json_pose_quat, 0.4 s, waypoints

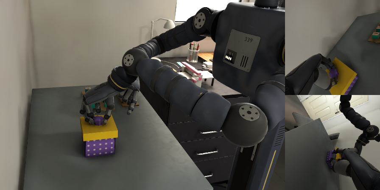R 457 -172 71, 55 11 -83, 20 95 26, 0, tips 33 78 94, 29 110 121, 6 40 64, -10 38 59, -22 37 55. L 584 -63 103, 0 -1 -100, -85 52 0, 19, tips 14 -28 124, 23 -62 125, 7 -62 125, -10 -43 56, -22 -41 51. Base. Camera 816 623 519, -44 -80 -41, -89 46 7
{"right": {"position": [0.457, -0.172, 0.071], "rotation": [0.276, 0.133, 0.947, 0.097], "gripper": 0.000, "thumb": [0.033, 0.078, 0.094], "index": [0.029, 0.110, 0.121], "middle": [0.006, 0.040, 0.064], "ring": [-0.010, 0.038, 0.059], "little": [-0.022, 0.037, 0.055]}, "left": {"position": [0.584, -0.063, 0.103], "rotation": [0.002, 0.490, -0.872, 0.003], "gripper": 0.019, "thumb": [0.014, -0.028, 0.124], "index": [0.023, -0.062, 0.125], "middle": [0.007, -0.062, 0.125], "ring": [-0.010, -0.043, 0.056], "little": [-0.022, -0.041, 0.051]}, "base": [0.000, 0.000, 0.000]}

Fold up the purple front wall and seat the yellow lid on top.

{"right": {"position": [0.459, -0.172, 0.071], "rotation": [0.275, 0.133, 0.947, 0.097], "middle": [0.006, 0.040, 0.065], "ring": [-0.010, 0.038, 0.058], "little": [-0.022, 0.037, 0.054]}, "left": {"position": [0.584, -0.063, 0.102], "rotation": [0.002, 0.489, -0.872, 0.002], "gripper": 0.025, "thumb": [0.015, -0.024, 0.124], "index": [0.023, -0.066, 0.125], "middle": [0.007, -0.065, 0.125], "ring": [-0.011, -0.042, 0.056], "little": [-0.021, -0.041, 0.051]}}
